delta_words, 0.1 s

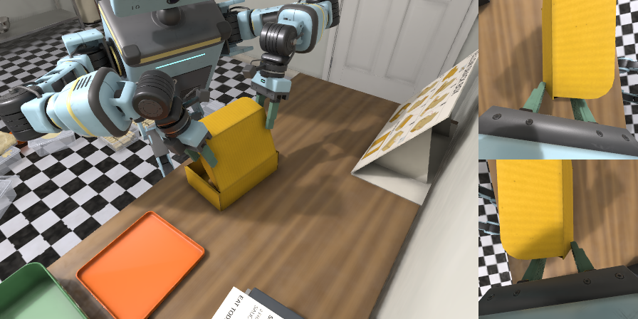R -104 491 525, 32 94 15, 80 -18 -57, 48. L 48 490 668, -17 94 -30, -50 18 85, 48. Base. Camera 642, -3 69 73, 100 4 0

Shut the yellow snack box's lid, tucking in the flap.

R left 10 down 18 away 10 tipnear 3 tipright 4 close 1 L left 10 down 20 away 10 tipnear 4 cw 1 tipright 4 close 1 B500500500
